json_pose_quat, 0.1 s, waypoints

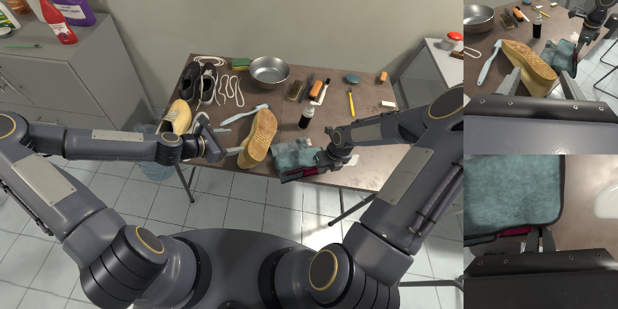R 456 -314 736, 0 0 -100, 26 -97 0, 5. L 446 32 914, 51 -72 -47, -82 -58 0, 70. Camera 41 6 1492, 52 4 -85, 8 -100 0
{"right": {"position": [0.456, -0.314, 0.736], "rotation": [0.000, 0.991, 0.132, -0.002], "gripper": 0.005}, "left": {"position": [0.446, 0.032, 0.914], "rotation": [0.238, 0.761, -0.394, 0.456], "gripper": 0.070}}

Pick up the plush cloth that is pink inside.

{"right": {"position": [0.455, -0.311, 0.743], "rotation": [0.002, 0.992, 0.130, -0.001], "gripper": 0.004}, "left": {"position": [0.446, 0.032, 0.913], "rotation": [0.235, 0.761, -0.394, 0.459]}}
